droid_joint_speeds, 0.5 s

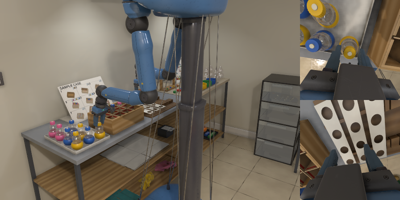R joints 10 12 87 0 -99 0, 505 -292 151, 0 0 -100, -17 -98 0, 68. L joints 7 -15 108 2 -78 -7, 400 249 114, 26 0 -97, 0 -100 0, 44. Torso joints 845. Base. Camera -754 1197 740, 58 -75 -32, -79 -61 -3

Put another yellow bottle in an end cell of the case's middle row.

[0.00, 0.00, 0.00, 0.00, 0.00, 0.00, 0.28, 0.00, 0.00, -0.01, 0.00, 0.00, 0.00, 0.74, 0.000, 0.000, 0.000, 0.000]
